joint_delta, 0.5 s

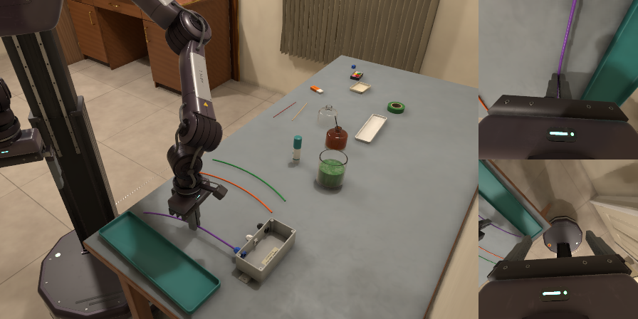R joints 14 -7 -35 95 7 -111 29, 443 22 250, 0 0 -100, 0 -100 0, 110. L joints 23 42 -42 65 -61 -36 126, 435 345 30, -1 2 -100, 67 -74 -2, 3. Torso joints 915. Camera 1108 278 751, -76 22 -61, 29 96 -2

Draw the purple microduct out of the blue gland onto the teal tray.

R501500500499500500500500 L452518506577498485545497
